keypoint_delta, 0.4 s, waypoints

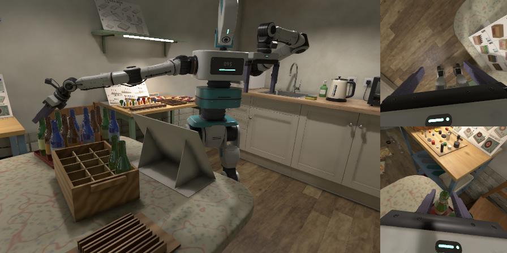R -763 318 1111, -71 70 0, -1 0 100, 52. L 328 121 1048, 0 100 0, -96 0 -27, 128. Base. Camera 1250, 1 28 96, 100 -4 0

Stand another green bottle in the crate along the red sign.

R500504500502502552502502448 L500500500 B500500500
